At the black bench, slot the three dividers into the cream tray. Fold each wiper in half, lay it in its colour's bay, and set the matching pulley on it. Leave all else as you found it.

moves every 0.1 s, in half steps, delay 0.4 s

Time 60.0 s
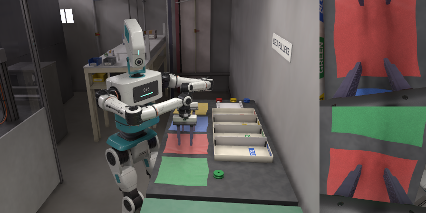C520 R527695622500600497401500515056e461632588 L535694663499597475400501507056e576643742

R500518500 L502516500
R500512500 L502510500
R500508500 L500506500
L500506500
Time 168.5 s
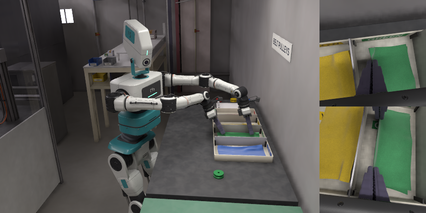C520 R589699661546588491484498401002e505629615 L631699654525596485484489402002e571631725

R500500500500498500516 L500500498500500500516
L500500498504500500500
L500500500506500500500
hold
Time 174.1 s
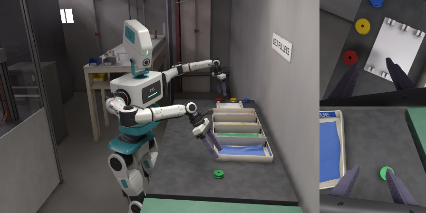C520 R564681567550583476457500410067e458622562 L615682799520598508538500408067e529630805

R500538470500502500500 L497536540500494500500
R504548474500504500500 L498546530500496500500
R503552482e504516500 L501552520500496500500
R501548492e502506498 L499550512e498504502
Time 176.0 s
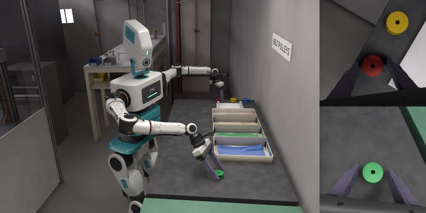C520 R563702554550582472452500412070e456632561 L613703817518598510549500413062e526632807

hold
R500480500 L500482500
R500462500 L500462500
R500452500 L500454500
R500452502 L500456498
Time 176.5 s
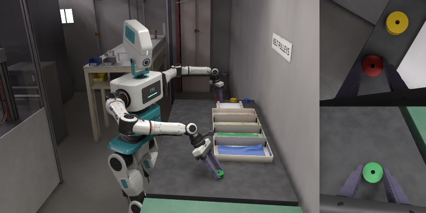C520 R563702554550582472452500412049e456632561 L613703817518598510549500413049e526632807

R505444514500496500500 L501456488500504500500
R512440531500492500500 L502454476500508500500
R519448547500492500500 L502460462500508500500
R524458560500492500500 L505468448500510500500
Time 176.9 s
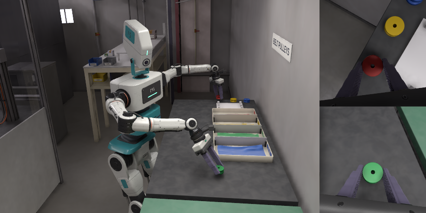C520 R563694554550582472452500412049e455629561 L613695817518598510549500413049e526632807

R528476566500490500500 L508482442500512500500
R532492570500488500500e539488519 L506494438500514500500
R537498577500488500500 L506498430500514500500
R543496583500488500500 L509498422500516500500
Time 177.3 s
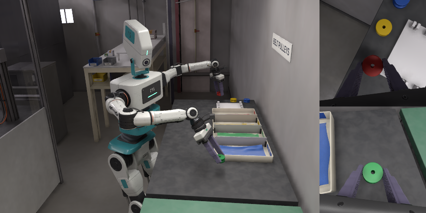C520 R566682562552582475456500410049e457625562 L614686810519598509544500410049e527631806

R546498587500488498500 L510498414500516502500
R550498591500488498500 L510498410498516502500
R552498596502488500500 L510498406498514500500
R554498598502488500500 L512498405498514500500
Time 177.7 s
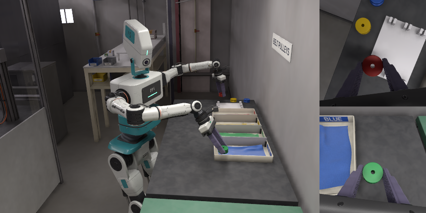C520 R574680578553582479464500407049e466622566 L615684796520598508534501406049e529631805

R554500598500490498500e562496560 L512498405500516500500
R554500596500490498500e558496564 L510498404500516500500
R552496592500488498500 L510498408500516500500
R548496587500488498500 L510498412498516500500
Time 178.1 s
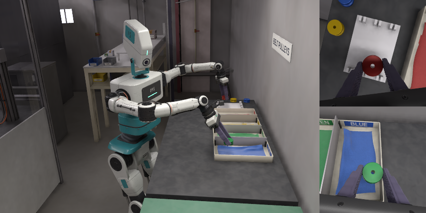C520 R585680599555582485473500404049e479623574 L617684776520598505523500403049e535629802

R543498583500488498500 L509498416498516500500
R539500577500488498500 L507498424500516500500e530486468
R536498566500488498500 L506498434500514500500
R530500558500488500500 L506500440498514498500
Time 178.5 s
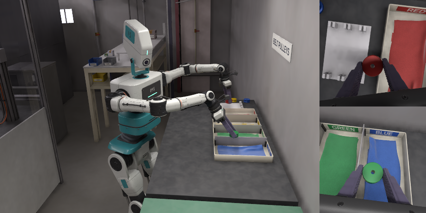C520 R597680619556582489481500402049e492622588 L620684755520598503511501401049e543628796

R523512550500492500500 L503512450498510500500
R517526545500494498500 L503518456500508500500
R514540535 L502528466
R510546525500496500500 L502536476500504500500
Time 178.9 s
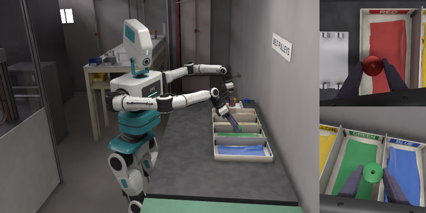C520 R606680635557582494490500401049e500623602 L621683739521598500499500400049e551626789

R505548512 L501540488
R502546502 L500540496
R500542500 L498538500
R498536500 L498534500
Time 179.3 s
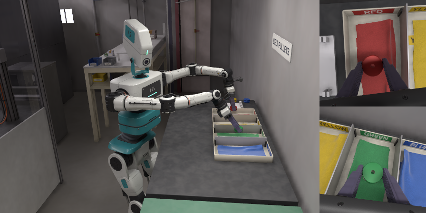C520 R609687644557582497494500400049e504627611 L622689730521598500494501400049e555626784

R500528500 L500526500
R500520500 L500518500
L500510500
R498500500
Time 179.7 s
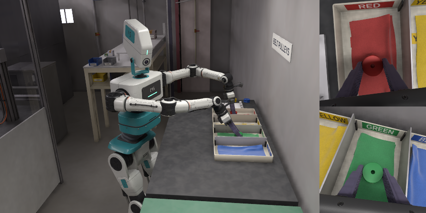C520 R610696645557582497495500400049e504633613 L622698729520598499493500400049e555628783

hold
hold
hold
hold
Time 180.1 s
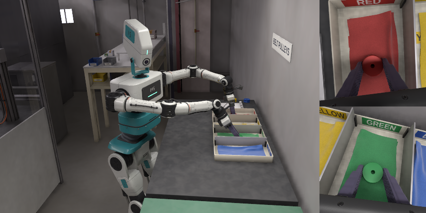C520 R610700645557582497495500400049e504635614 L622701729521598499493500400049e555629783

hold
hold
hold
hold
R500500500500500500521 L500500500500500500521
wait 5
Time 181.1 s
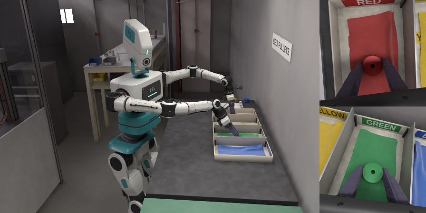C520 R610700645557582497495500400049e504635614 L622701729521598499493500400049e555629783

hold
hold
R498478500 L500478500
R496456500 L500454500
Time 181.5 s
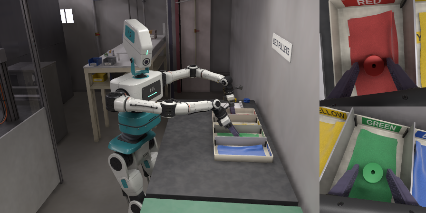C520 R610700645557582497495500400070e504635614 L622701729521598499493500400070e555629783

R490444501 L500442500
R486442501 L500444504e496482502
R476438498 L503446514
R466438498500500500505 L504450528
R456452493500504502500 L507468545500494498500
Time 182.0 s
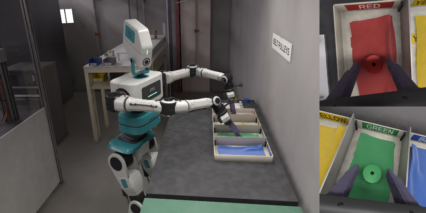C520 R609694645557582497495500400070e504632613 L622695729521598499493500400070e555628784

R451468487500506504510 L512490557500490494500
R447478477502508506500 L516500569500488494500
R442480466502508506505 L517502577502486494500
R439482458502508506500 L521500585503486492500
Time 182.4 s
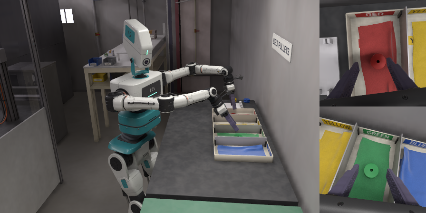C520 R603680644557582497494500400070e502625606 L622683734521598499494500400070e554625785

R435484452501508508505 L522500594503486492500
R431486445501508508500 L524500600500486494500
R432486441502510506505 L526502602500488494500
R430488435502510506500 L526502602502488494500
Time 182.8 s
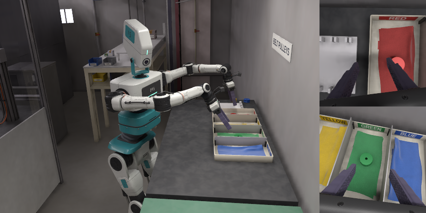C520 R591675639555584494489500401085e497619596 L626683749525597502504501400070e549626791

R428490433499508508505e439482444 L526502602503486492500
R428492431499508508500 L524500598503486492500
R428492431502508506505 L524500596503486492500
R428492429502508506500 L522502588503488492500
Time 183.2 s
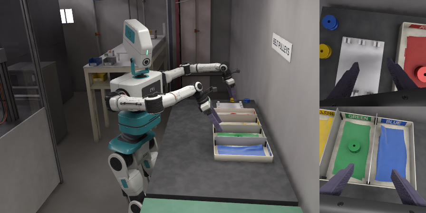C520 R574671625550586491481501402095e484616580 L632683774530595505515501401070e542628797

R430494429501510508505 L519502577500488494500
R434494434501510508500 L518502567500486494500
R436494438502508506505 L514506557503486492500
R440494442500508506500 L513516547502490494500
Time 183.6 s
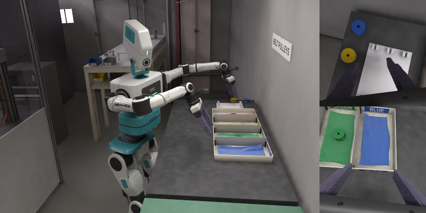C520 R560669612547587490477501403105e473614572 L637684793534594509524501403070e541629798

R443494448500508506505 L510530539502494496500
R449494455501508508500 L508544529502496498500
R452494461502508506504e455496489 L505550522502496498500
R458494467500508506500e460494491 L503546510
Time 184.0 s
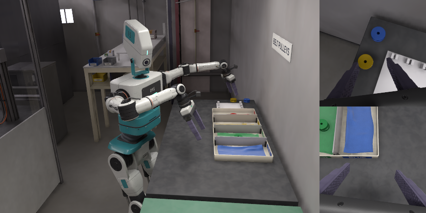C520 R545667598543589487470501405115e458615563 L641685807537592512533500406070e541629798

R464496474500506504504e466498494 L500540504
R467496478502506504500 L500538500
R471496480 L500532500
R483496489500502502500 L500518498
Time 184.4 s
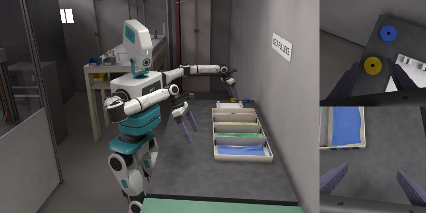C520 R534666589539591486464500407124e446615559 L642694813537592515536500407070e542630797

hold
hold
hold
L500500500500500500470
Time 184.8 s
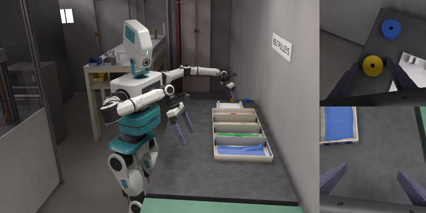C520 R527665584536592485461500408128e439615558 L642702813538591515536500407070e543631797

hold
hold
hold
hold
hold
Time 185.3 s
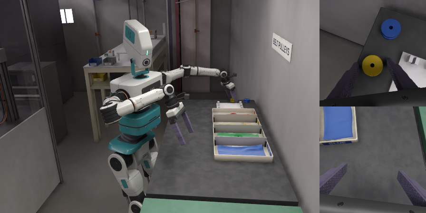C520 R527665584536592485461500408128e438615558 L642702813538591515536500407070e543631797

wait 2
L500480500
L500462500
L500454500
L500452498
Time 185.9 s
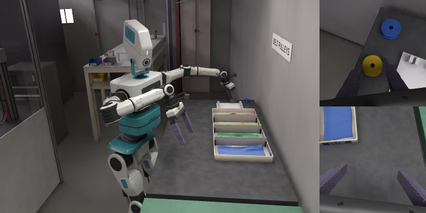C520 R527665584536592485461500408128e438615558 L642702813538591515536500407049e543631797

L497448486500502500500
L494446470500506500500
L491452451500506500500
L488464439500506500500
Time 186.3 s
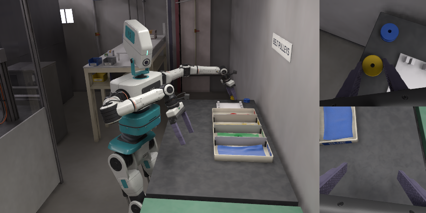C520 R527665584536592485461500408128e438615558 L642695813538591515536500407049e542630797

L486480433500508500500
L486492431500510500500
L485498423498512500500
L483500417498510500500
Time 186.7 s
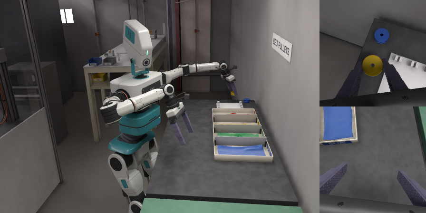C520 R527665584536592485461500408128e438615558 L641684806538591514533500406049e540629798

L482498411500510502500
L482498405500512502500
L480500401498512500500
L478500398498510500500
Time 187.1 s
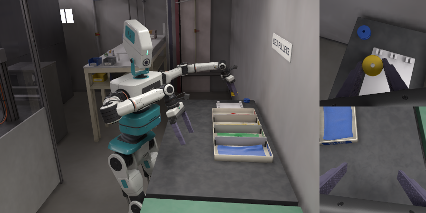C520 R527665584536592485461500408128e438615558 L638682791540591511526500403049e538629800

L477498396500510502500
L477498392500510502500
L477498392500510500500
Re500502500 L477500394500510500500e534494470
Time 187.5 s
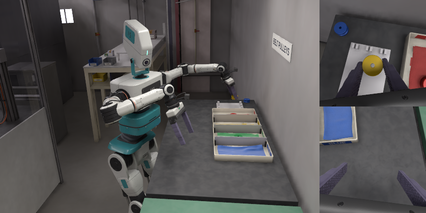C520 R527665584536592485461500408128e438615558 L634682770540591508518500402049e540629799

L479500394498512500500e534490466
L481496395498512500500
L478500400500510500500
L480500403500510500500
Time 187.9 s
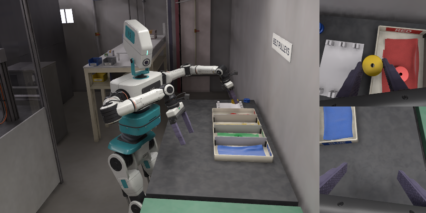C520 R527665584536592485461500408128e438615558 L628681747541591505511501401049e546629794

L482498409498510502500
L482498413498512502500
L483500421500512500500
L487500427500510498500
